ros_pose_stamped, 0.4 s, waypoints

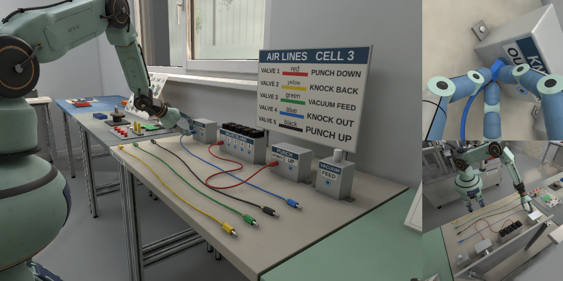R 600 335 50, 78 0 -62, 29 -88 36, 9, tips 0 -10 148, 13 8 146, -10 5 147. Base. Camera -2 -705 349, 55 79 -28, 82 -57 0
pose: {position: {x: 0.6000, y: 0.3351, z: 0.0503}, orientation: {x: 0.874, y: 0.218, z: 0.422, w: 0.103}}
gripper: {position: 0.0088}
thumb: {thumb_x: 0.0000, thumb_y: -0.0102, thumb_z: 0.1477}
index: {index_x: 0.0132, index_y: 0.0081, index_z: 0.1462}
middle: {middle_x: -0.0103, middle_y: 0.0051, middle_z: 0.1475}
base: {forward: 0.0000, left: 0.0000, turn_left: 0.000}

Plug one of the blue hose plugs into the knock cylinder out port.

pose: {position: {x: 0.6133, y: 0.3332, z: 0.0503}, orientation: {x: 0.873, y: 0.213, z: 0.425, w: 0.107}}
gripper: {position: 0.0000}
thumb: {thumb_x: 0.0000, thumb_y: -0.0036, thumb_z: 0.1421}
index: {index_x: 0.0132, index_y: 0.0082, index_z: 0.1461}
middle: {middle_x: 0.0010, middle_y: 0.0001, middle_z: 0.1430}
base: {forward: -0.0001, left: 0.0004, turn_left: -0.001}
